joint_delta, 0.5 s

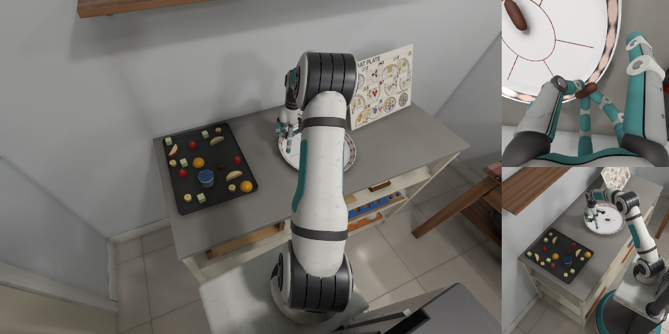R joints 29 44 83 1 53 -73, 604 -302 928, 0 1 -100, 72 69 1, 16, tips 0 -16 146, 91 -29 145, 9 13 146, -9 13 147, -95 -31 143. Torso joints 700. Base. Camera 10 153 1640, 55 -26 -79, -43 -90 0

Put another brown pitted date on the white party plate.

R601564402497533318485t500511494i500500500m496493496r505489494l495499497 B500500500
